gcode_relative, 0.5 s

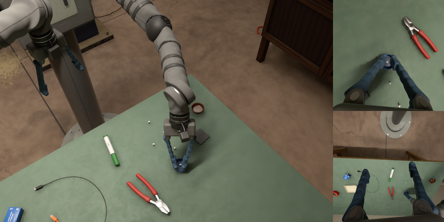R 399 -115 1105, 0 0 -100, -19 98 0, 124. L 780 66 881, 37 -29 -88, -62 -79 0, 10. Camera 1160 -229 1816, -50 34 -80, 60 80 -4

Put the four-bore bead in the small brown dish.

T2 G91 G1 X-69.6 Y44.8 Z23.9 A0.0 B0.0 C0.0 S20.0
